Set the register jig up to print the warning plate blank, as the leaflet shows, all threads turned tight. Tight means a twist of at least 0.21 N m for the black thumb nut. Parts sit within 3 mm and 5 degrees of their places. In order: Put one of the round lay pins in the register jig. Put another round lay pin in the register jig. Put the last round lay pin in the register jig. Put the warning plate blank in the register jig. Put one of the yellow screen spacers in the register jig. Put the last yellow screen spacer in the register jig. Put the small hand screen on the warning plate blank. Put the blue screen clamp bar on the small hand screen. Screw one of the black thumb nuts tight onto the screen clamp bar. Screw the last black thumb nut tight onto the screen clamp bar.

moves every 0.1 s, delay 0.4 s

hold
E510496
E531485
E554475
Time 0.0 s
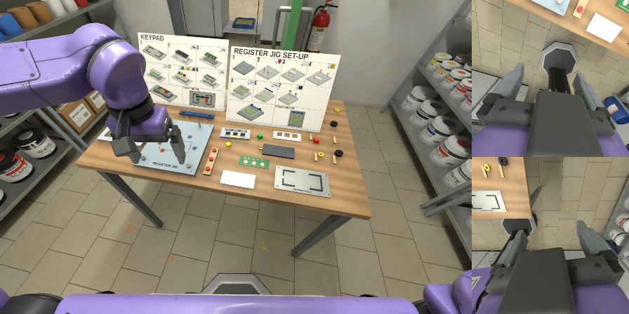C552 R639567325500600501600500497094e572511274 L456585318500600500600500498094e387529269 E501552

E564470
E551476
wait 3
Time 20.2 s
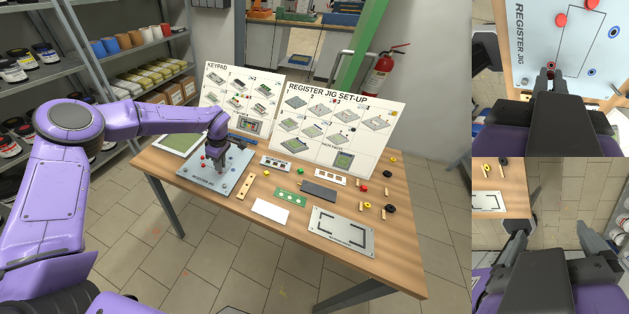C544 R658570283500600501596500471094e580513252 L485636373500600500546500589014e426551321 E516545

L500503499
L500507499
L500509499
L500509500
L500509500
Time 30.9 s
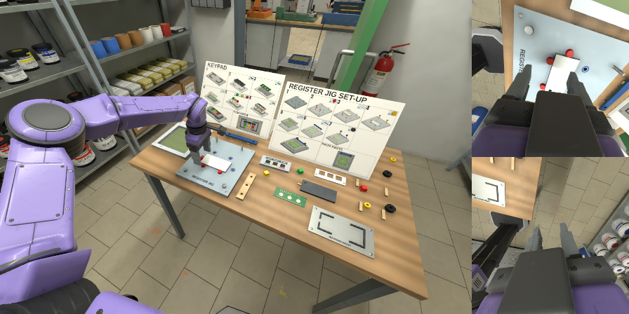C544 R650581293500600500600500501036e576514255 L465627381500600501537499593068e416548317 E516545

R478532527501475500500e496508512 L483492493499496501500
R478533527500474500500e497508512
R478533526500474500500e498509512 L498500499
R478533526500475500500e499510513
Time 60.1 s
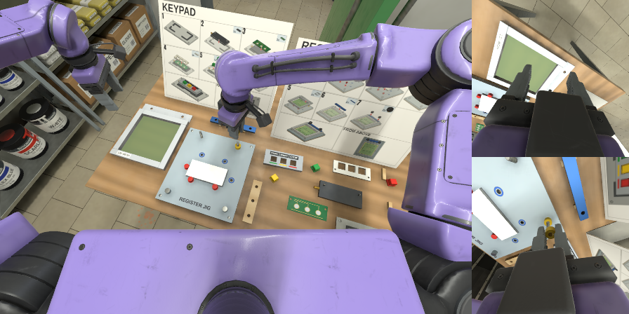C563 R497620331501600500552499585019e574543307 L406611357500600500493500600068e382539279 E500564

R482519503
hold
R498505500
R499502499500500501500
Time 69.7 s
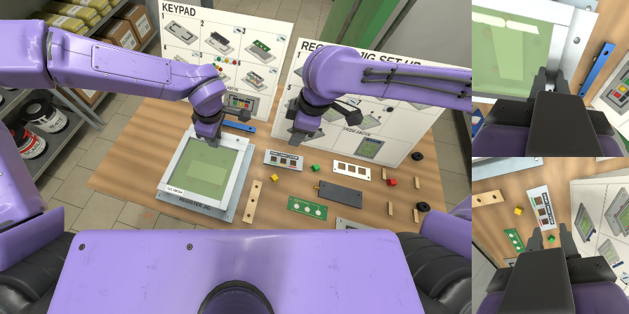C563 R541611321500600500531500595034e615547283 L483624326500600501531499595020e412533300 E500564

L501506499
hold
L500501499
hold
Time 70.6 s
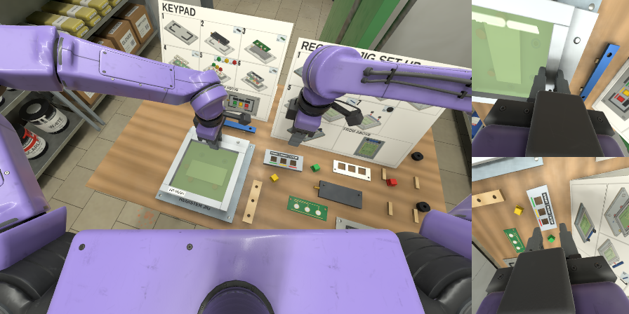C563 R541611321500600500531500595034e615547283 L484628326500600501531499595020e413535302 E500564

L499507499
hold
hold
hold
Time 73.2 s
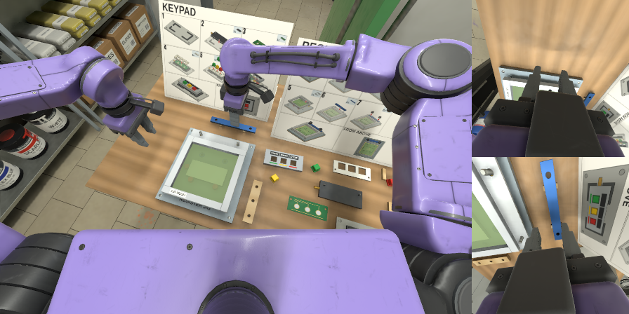C563 R500625348501600499531500595040e573553311 L433615324501600501531499595036e375541265 E500564

hold
hold
L497500499
hold
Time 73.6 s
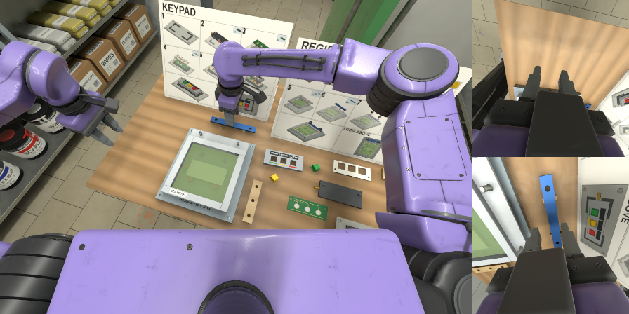C563 R497628350500600500531500595040e569555312 L411612323502600501531499595036e365563252 E500564

hold
hold
R500508502
R501516504
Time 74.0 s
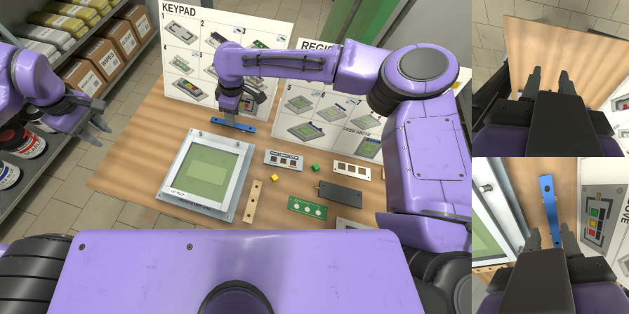C563 R497628350500600500531500595040e569555312 L406611322500600500531500595036e365569250 E500564

R501522505
R500523504
R500522503e498513502
R500520501e499514502
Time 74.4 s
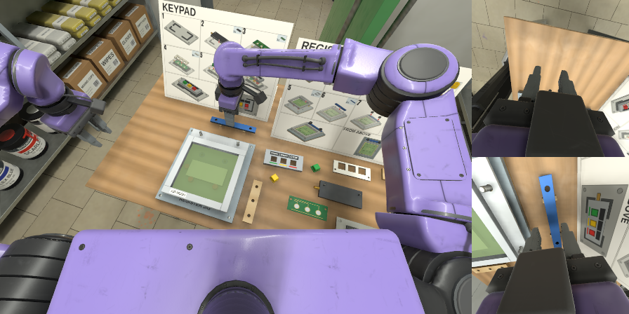C563 R497628351500600500531500595040e569555312 L406611322500600500531500595036e365569250 E500564

R500514500
hold
hold
hold
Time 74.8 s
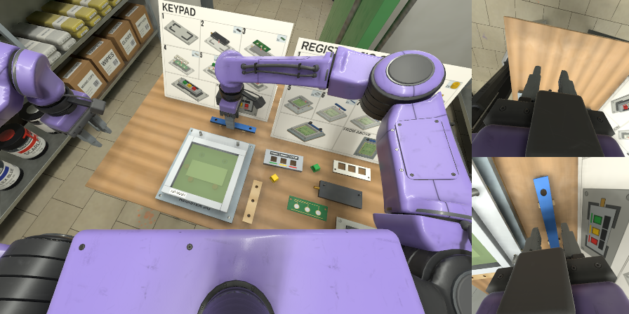C563 R497635352500600500531500595040e568558312 L406611322500600500531500595036e365569250 E500564

hold
R501500499500500500460
hold
hold
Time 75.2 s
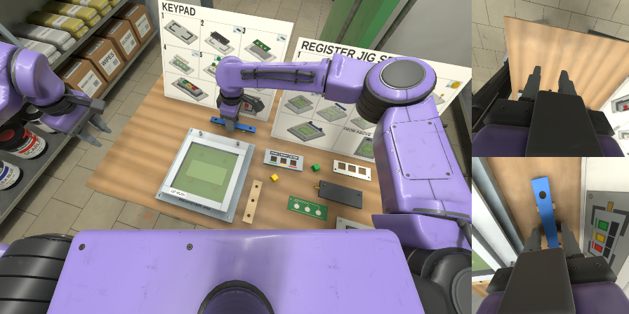C563 R497638352500600500531500595040e568561313 L406611322500600500531500595036e365569250 E500564

R500500500
R500492500
R500478500
R497463496
R493455488e501476496
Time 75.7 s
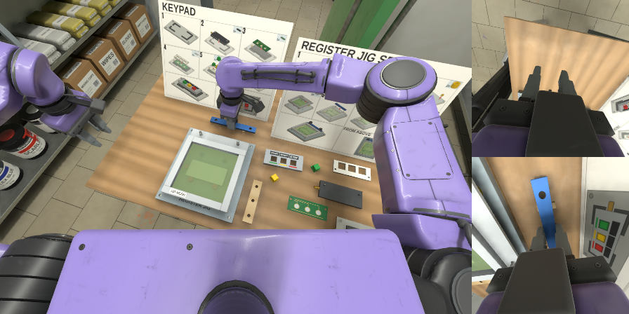C563 R497638352500600500531500595021e568561313 L406611322500600500531500595036e365569250 E500564

R485459474
R476471458
R471487450
R472501452e486491499
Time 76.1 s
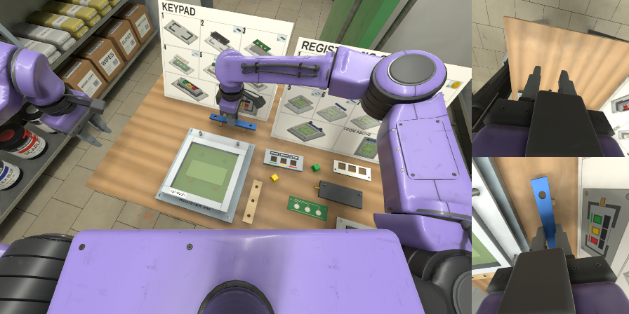C563 R497631351500600501531500595021e568558312 L406611322500600500531500595036e365569250 E500564

R479508463
hold
R495504490
hold
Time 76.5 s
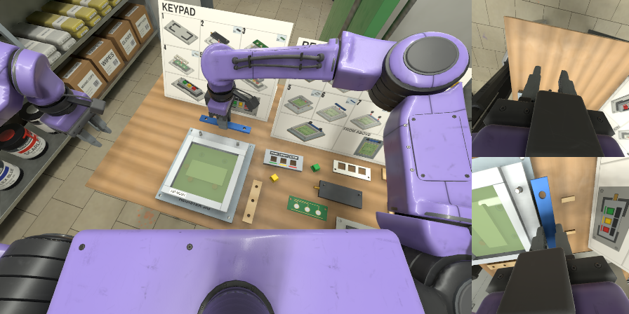C563 R490623340500600501531499595021e567550311 L406611322500600500531500595036e365569250 E500564

hold
hold
R500503501
R500506502
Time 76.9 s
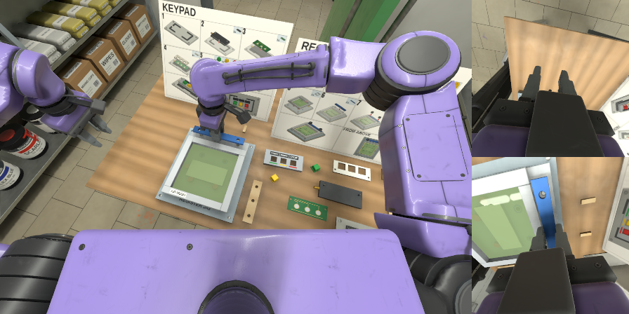C563 R486625332500600500531500595021e564550311 L406611322500600500531500595036e365569250 E500564

R500509502
R500509501
R500509500
R500509500
hold
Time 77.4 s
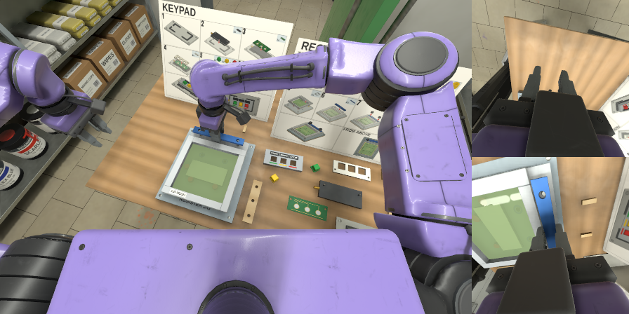C563 R485626333500600500531500595021e564550311 L406611322500600500531500595036e365569250 E500564

hold
R500501500
hold
hold
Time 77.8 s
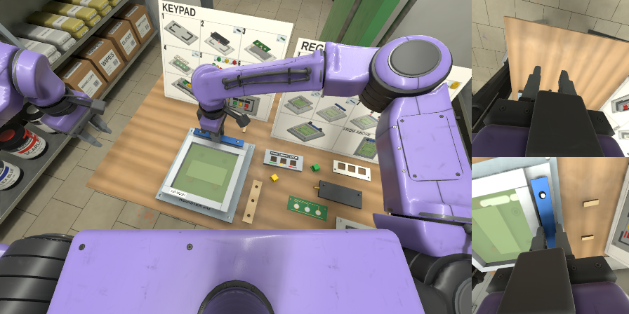C563 R485629333500600500531500595021e563552312 L406611322500600500531500595036e365569250 E500564

R500500500500500500525
hold
hold
hold
R502493499
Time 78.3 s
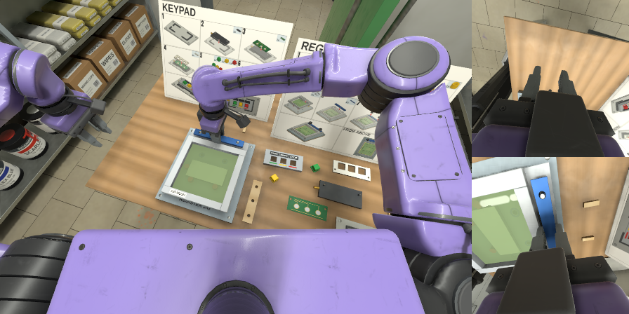C563 R485630333500600500531500595021e563552312 L406611322500600500531500595036e365569250 E500564

R505480498500501500500e508491497
R517472496
R536473491500503500500
R554481487500504500500e553483486
R566490484500505500500e564489482
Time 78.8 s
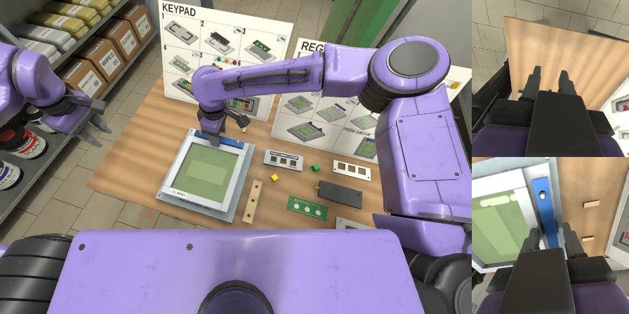C563 R485630333500600500531500595046e563552312 L406611322500600500531500595036e365569250 E500564

R571496482499505500500e568495478
R573499482499505500500e569499472
R573500481499505499500e568501467
R574500481499505499500e566505461 L500500500
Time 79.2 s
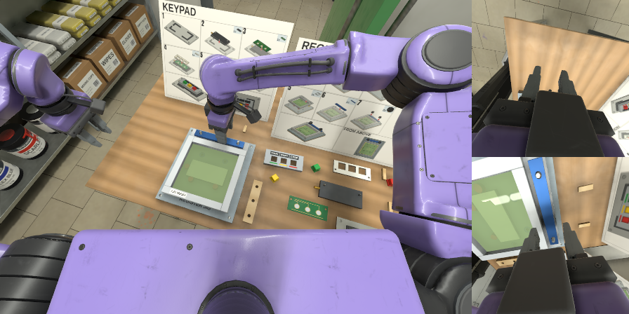C563 R494622331500600501533499594046e573547309 L406611322500600500531500595036e365569250 E500564

R574501481500505499500e565508455
R574501481500505499500e563513449
R574501481499506499500e559517444
R574501481499506499500e555523438
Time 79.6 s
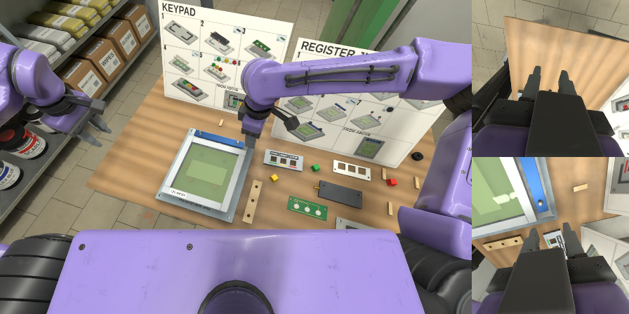C563 R515620325499600501538500592046e594545301 L406611322500600500531500595036e365569250 E500564

R574500481499506499500e550530433
R574501481499505499500
R574500481499505499500
R574501481499505499500
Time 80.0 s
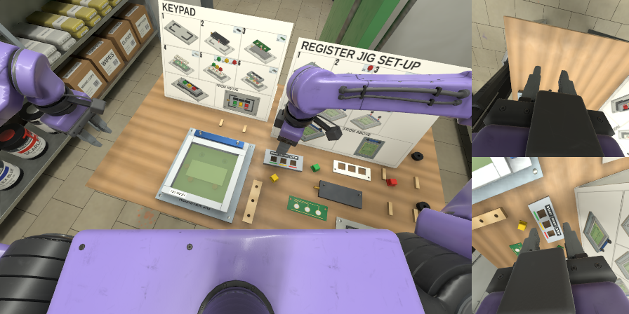C563 R538620320499600501543499590046e614549286 L406611322500600500531500595036e365569250 E500564

R574501481499505499500
R573501481499505499500
R574501481499505499500
R574501481499506498500
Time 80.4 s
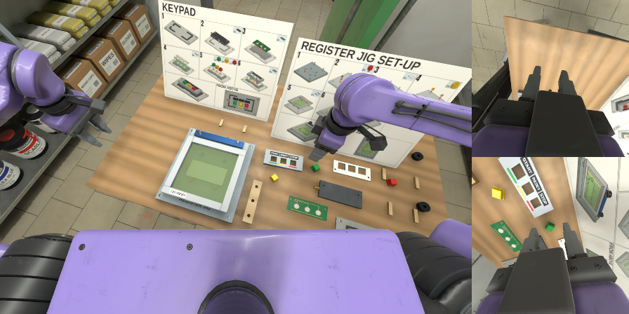C563 R561620314499600501548500587046e629559264 L406611322500600500531500595036e365569250 E500564

R575501480499506498500
R574501480499506498500
R575501480499505499500
R574501481499505499500
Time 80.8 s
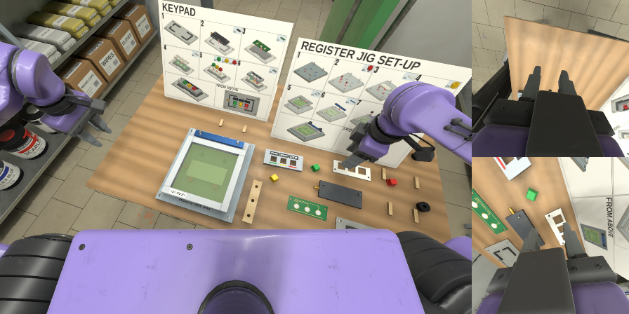C563 R583620308499600501553500585046e633574240 L406611322500600500531500595036e365569250 E500564

R575501481499505499500
R575501482499506499500
R574501490499505499500e495510493
R572501503499505499500e502505509
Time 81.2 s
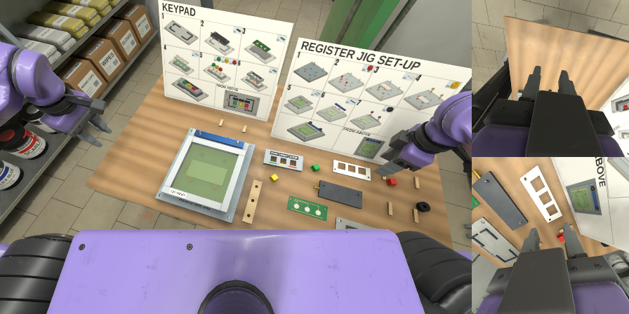C563 R606620302499600501558500581046e629585224 L406611322500600500531500595036e365569250 E500564

R564500523500504499500
R552500542
R539503555
R528507559
